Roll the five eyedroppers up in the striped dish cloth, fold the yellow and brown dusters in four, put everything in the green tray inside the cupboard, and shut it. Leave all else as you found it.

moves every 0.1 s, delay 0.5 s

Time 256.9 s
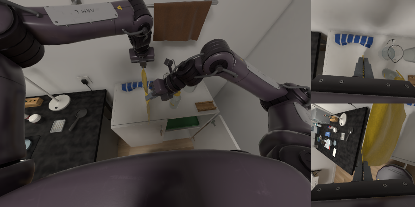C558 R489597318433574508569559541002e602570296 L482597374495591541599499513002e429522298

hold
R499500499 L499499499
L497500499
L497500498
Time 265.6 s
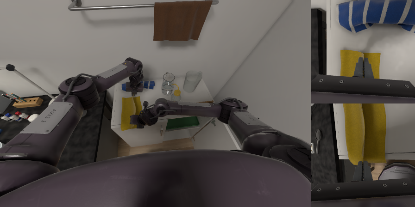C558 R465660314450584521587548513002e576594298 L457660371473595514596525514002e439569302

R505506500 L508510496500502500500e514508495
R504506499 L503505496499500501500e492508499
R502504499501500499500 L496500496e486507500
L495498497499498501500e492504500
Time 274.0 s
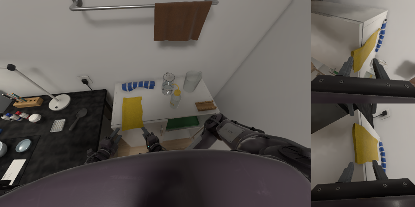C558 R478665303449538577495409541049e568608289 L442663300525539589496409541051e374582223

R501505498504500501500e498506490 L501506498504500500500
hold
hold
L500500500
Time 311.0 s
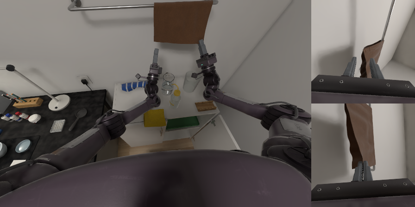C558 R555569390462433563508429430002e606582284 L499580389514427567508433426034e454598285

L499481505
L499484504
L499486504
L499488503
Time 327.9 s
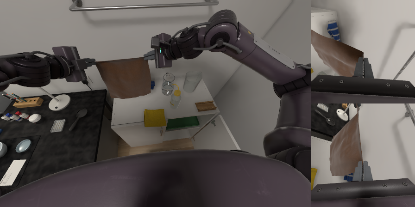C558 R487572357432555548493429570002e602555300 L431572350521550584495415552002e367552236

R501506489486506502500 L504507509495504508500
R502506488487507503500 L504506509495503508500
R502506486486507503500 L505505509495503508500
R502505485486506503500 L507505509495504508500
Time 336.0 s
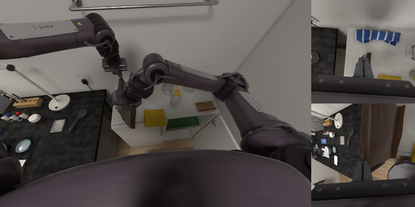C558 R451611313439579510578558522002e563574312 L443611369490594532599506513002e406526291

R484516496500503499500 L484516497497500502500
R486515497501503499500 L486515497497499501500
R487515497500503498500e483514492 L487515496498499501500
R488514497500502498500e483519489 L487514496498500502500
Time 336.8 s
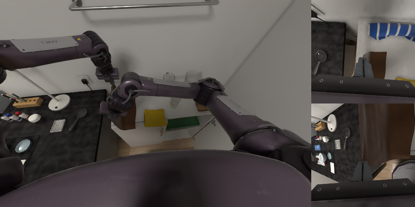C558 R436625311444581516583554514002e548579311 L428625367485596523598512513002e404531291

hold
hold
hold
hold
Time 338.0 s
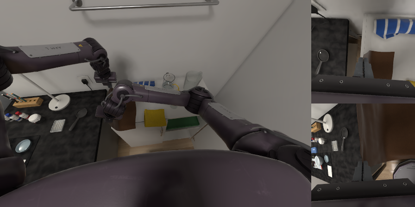C558 R430631310447583517585552511002e541586306 L423631367483597519598514513002e404534292

hold
R502507498501500500500e501509495 L502508498501500501500
R502515498501500499500e501516491 L502516498502500501500
R503519498501501499500e502514492 L503519498503501502500
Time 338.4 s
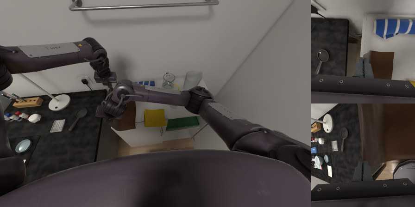C558 R431631310447583517585552511002e541586307 L423631367484597519598514513002e404534292

R504520498501501499500 L504518499
R509520499 L509519499500500502500e509518508
R514518501501500499500 L514518501e514520511
R519516502 L518516502498500502500
R521514502 L520513502498500501500
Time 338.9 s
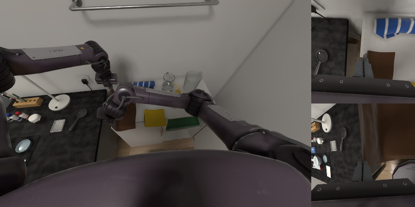C558 R431634310447583518585551512002e541590305 L423635366483596520598515513002e404536293

R520514501500501500500 L520513501498499501500
R518514501 L519514501498499501500
R517515501501500499500 L517515501498500501500
R517515501501500499500 L517515501498500501500
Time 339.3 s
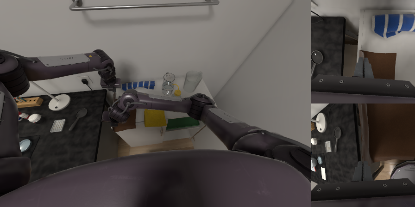C558 R434643310449584519586550512002e546593303 L427644367481596522598517513002e407542295

R517515501e516500499 L517515501498500502500
R516515501 L516514500498500502500
R514513501501500500500 L514512500498499501500
R513512500 L512511500498499501500
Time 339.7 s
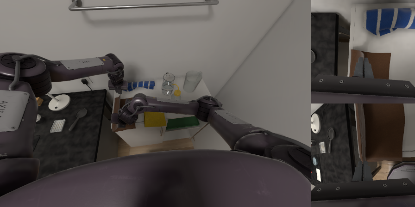C558 R442650311449584520586550511002e554595302 L435650368479596518597519513002e415548300

R511511500 L511511500498500501500
R510510501500501499500 L510510500
R511511501 L510510500499500501500
R510511500 L509510500498499501500
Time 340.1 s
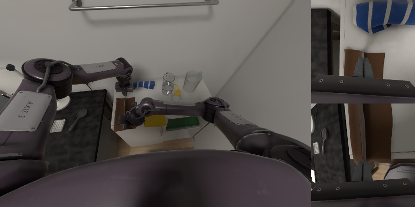C558 R449657312450584521587549511002e561596301 L442657369477596514597521512002e426554302

R510510500501500500500 L509510499
R509508500 L508508498499500501500
R505505499 L504504498
Re499497503
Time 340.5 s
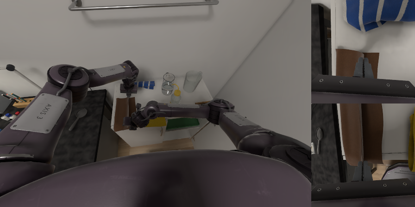C558 R454662313450584521587548511002e565597299 L447662370476596511597522512002e434559303

hold
hold
hold
R500499499
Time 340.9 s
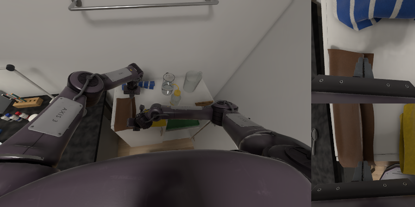C558 R458667313451584522587548512002e569597298 L451667370475596509596524513002e443565303

hold
R499499499 L499498496
hold
hold
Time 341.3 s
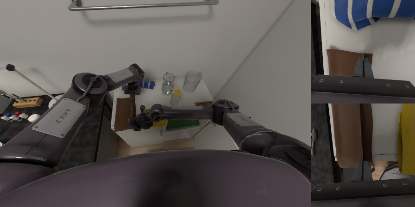C558 R458667313451584522587548512002e570597299 L451668370475596509596524512002e445565303

hold
hold
R502502498500500501500 L501501497502500501500
R503504498500500502512 L502503497504500502512
R503502498 L502502498
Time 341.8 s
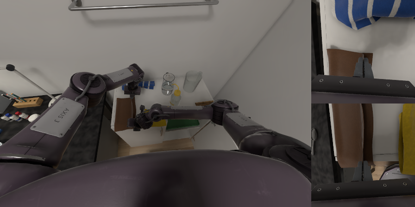C558 R458667313451584522587548512002e569597299 L451667370475596509596524512002e444565303

R503499498500500501520 L503499498501501501520
R503498499500500500500 L503497498
R504498500500500500524 L503496499500500500523
R505497500 L505496499
R507496499500500500504 L507496498
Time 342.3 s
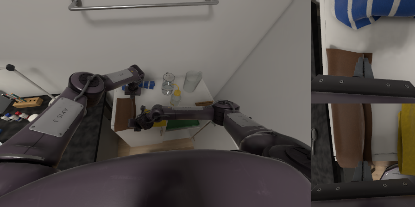C558 R459668313450583522586549511002e571597298 L451668370474596511596525513002e442565303

R508492499 L508492497
R509490499 L508489497
R505493498
L501498498
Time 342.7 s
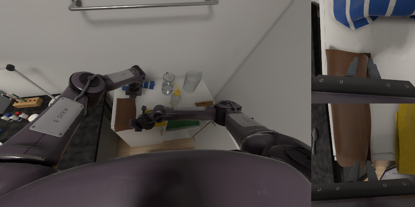C558 R460668313449583522586550512025e572597298 L453668370473596512596525513026e443565303

L499499498
hold
hold
hold
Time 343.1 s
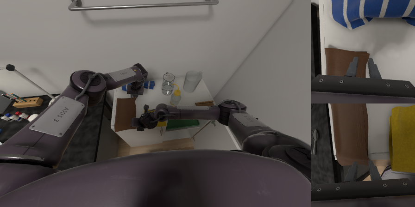C558 R463665313449583522586550511029e576595297 L456665370473596512596525513026e444563303

R502496498502498499500 L498493497503498499503
R504493497504495499503 L495488495506495497506
R505490495507493499500 L492483493508493495500
R505488494508491499506 L491480491510491493506
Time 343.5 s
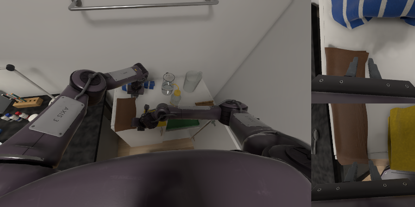C558 R464665313449583522586550511029e576595297 L457665370473596512596525513026e445563303

R505489494509490498500 L491480490512490492500
R504492494509490498500e505490505 L492483489512490492500
R504495496510490498500e503490505 L492489487510490492500
R503498496511490497503 L491494486508489490503
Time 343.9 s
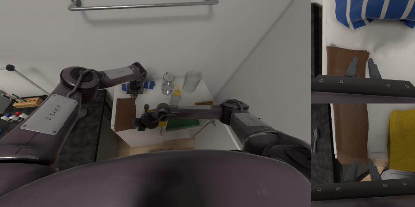C558 R465663312449583522586549516029e577594298 L455662369474595515596523517028e438560304

R502499496512491496500 L491497485507488489500
R502499497512491496500 L491497483506488489500
R502498497512490497500 L490497482506489489500
R502499496512490497500 L490497482506489489500e471501479
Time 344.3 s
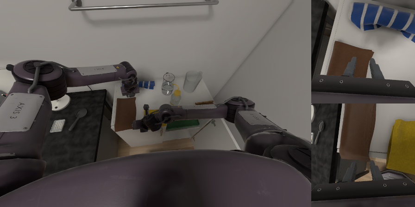C558 R467659310447581526583543534035e581591299 L452654365482594529594508534034e418553301

R502499497512491496500 L491497481506488489500
R501499498511491496504 L491497481506488489504
R501499497511490497500 L491498480507489489500
R501498497512490497505e495489508 L491498479507489489505
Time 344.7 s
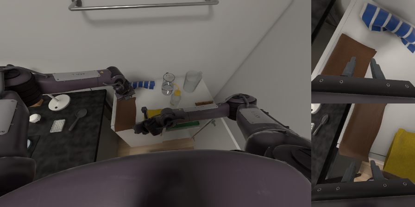C558 R468658309447579532579531553038e581588300 L448652359491593537586489550037e402553293

R501498497512490496500 L491497478506489489500
R501499498512490496500 L491497478506489489506
R501499498512491497500 L492498478507488489500
R501499497512491497500 L493499478507488489500
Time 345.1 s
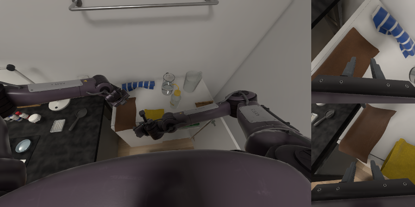C558 R469658308447576538571516568038e581585303 L444651351499590545572470562037e389553283

R501499497512490496500 L493498478506489489500
R501499497512491496503 L494498479506491490500
R501499498513492495500e491500503 L496499480506494491500
R501499498514493494500e491506500 L497500481507497493503
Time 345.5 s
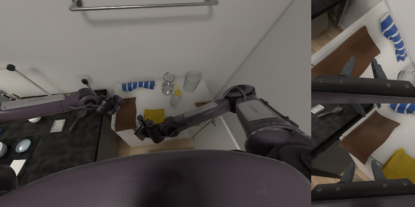C558 R469658308445571543560498580043e579581306 L440650342505584554554452569043e378556268

R502500498515493493500e487506501 L498501480507498494500
R501501497515493493500e484505502 L498503479506498493500
R500502497514493494500e482506501 L497504478506498493500
R500503497514493494500e480507500 L497504478507498494500e498506481
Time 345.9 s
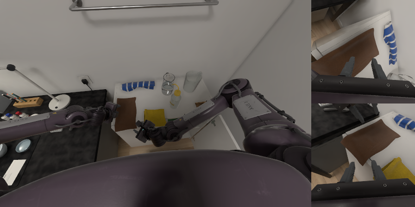C558 R469657307442566547547480586043e574577310 L436650333509577563533438572043e371558253

R501503498515493493500e479508499 L498505477507497494500e499508484
R501503498515493493500e479509498 L498506477506497493500e500508489
R500503497515493493500e480511496 L498506479506498493500e501508494
R500503497515494494500e488517491 L498507480507498494500e501511497
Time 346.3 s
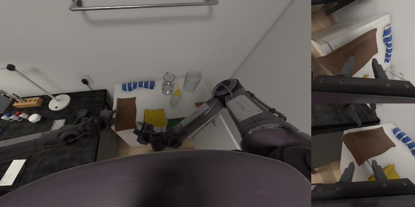C558 R469657306443561555534457584046e568579310 L434651324514570570522429567046e368559242

R500504497515494494500e495522487 L499508481507498494500e502513499
R500504497515493493500e499522487 L500508482506497494500e503514500
R500504497514494493500e500519488 L500507485506497494500
R500504498512495495500e500516489 L500507488506498495500
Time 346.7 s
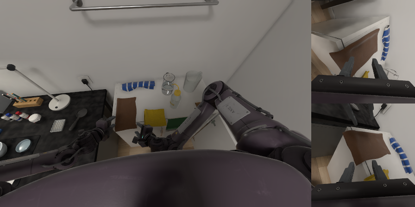C558 R469659306442554561520437575046e559582310 L433653315518561577512421560046e368561235

R500503498510495496500e499512491 L500506491505499496500
R500503498509497497500 L500505494504499497500
R501503498508499498500e498514489 L500505495505499499500
R501502498508500500500 L501505495507500500500
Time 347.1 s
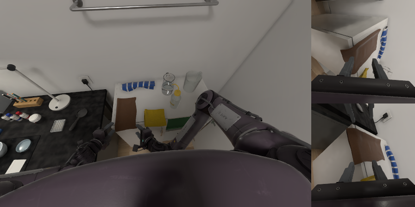C558 R469661305441546566505420560046e556591306 L432657307520552583503415553046e369566234

R501503498508501501500e503518483 L501505495508500501500
R500504498507501501500e508521478 L501506495508500501500e508519501
R501504498507502501500e510521477 L501506495508500501500e509519498
R502504499508502501500e508520476 L500506495508500501500e509519498
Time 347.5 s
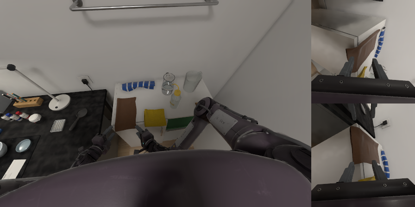C558 R468663304439539569496412547046e555597302 L431660303522544587496411546046e371572236

R501505499508501501500e506518476 L500507497508500501500e510519498
R501506498508501500500e505516477 L501508497507500501500e511520497
R501507498508501500500e502515477 L501508497507499501500e512520497
R501507498508501501500e501513477 L501507497508499501500e513520496
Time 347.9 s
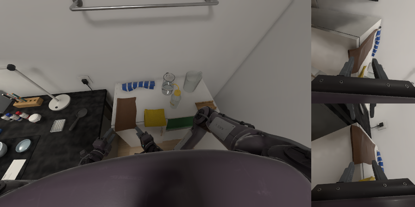C558 R468665304440531574496407536046e556605294 L431663301521534592496407536046e374580237

R501506498507501501500e499512477 L501508497508500501500e513519493
R502506498507502501500e498511477 L501508497507500501500e513518491
R501506498507501500500e496509480 L501507498506500501500e512516490
R501504498505501500500e496506485 L501505499505500501500e510512490
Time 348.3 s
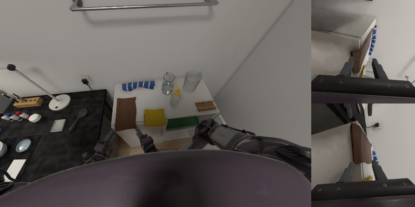C558 R468667304442522578497403525046e559613284 L431666299521524595497403525046e378588236

R501502498e498503492 L500503499
L501501499501500500500
hold
hold
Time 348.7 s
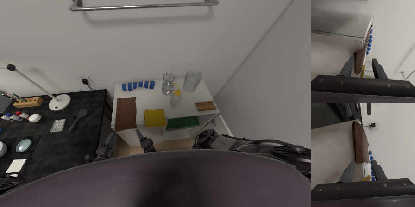C558 R468670303443512581499401513046e559618273 L431670298521513597499401513046e384597233

hold
hold
L501499500
R502500500 L502500501
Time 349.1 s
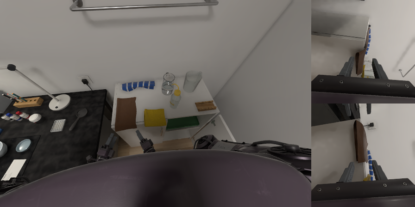C558 R468672303444508582499400509046e558620269 L431672298521508598499400508046e387600231

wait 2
R501499499
hold
R500501501502500500500 L501501501501500500500
R498505505505500501500e495504489 L501504504504500501500e509510496
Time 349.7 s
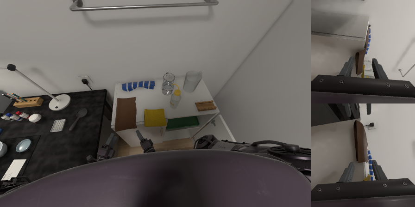C558 R468672303444508582499400509046e558620269 L431672299521508598499400508046e387601231

R496507507506500501497e491506483 L501506507506500501500e515515492
R495507508507500501500e487505484 L501506508507500501500e518516492
R494504508506500501500e486503487 L502504508506500501500e516514495
R495502508504500500500e489502492 L502502508504500500500e511509497
R495500508502500500500e493500496 L502500509e506504499
